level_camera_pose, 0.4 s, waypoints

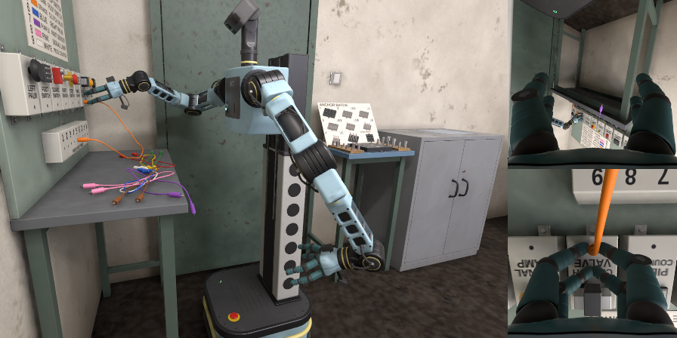R -681 13 1235, -89 34 -32, 33 0 -94, 8, tips 19 -11 130, 19 13 130, -19 5 128, -19 -5 128. L 150 496 806, -83 39 41, -39 12 -91, 112, tips 19 66 131, 19 -66 131, -19 -66 131, -19 66 131. Base. Camera 1101, 1 24 97, 100 -2 0
R330503559411534468533500406008t500500500i500500500m500500500r500500500 L538624451417539541461512409112t500500500i500500500m500500500r500500500 B500500500

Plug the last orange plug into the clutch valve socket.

R330503559411533468533500406004t500499500i500501500m500501500r500499500 L537624451
